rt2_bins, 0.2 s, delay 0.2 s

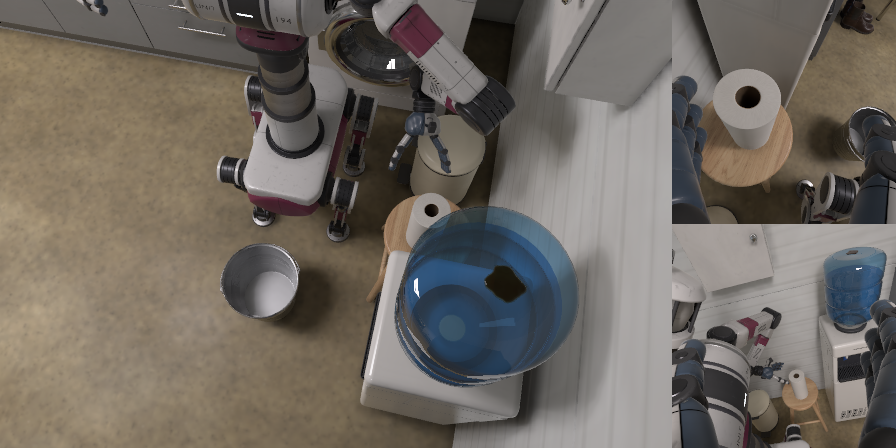R 313 -129 1539, 4 99 -16, 99 -6 -14, 126, tips 0 -75 145, 23 74 147, 0 74 147, -23 74 147. L 191 421 808, 78 13 -61, 24 -97 10, 126, tips 0 76 145, 23 -74 147, 0 -74 147, -23 -74 147. Camera 909 394 2211, -33 -11 -94, -22 97 -3

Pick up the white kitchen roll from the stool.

0 128 128 128 128 128 128 0 128 128 128 128 128 128 128 128 128 128 128 128 124 130 124 131 130 131 0 128 128 128 128 128 128 128 128 128 128 128 128
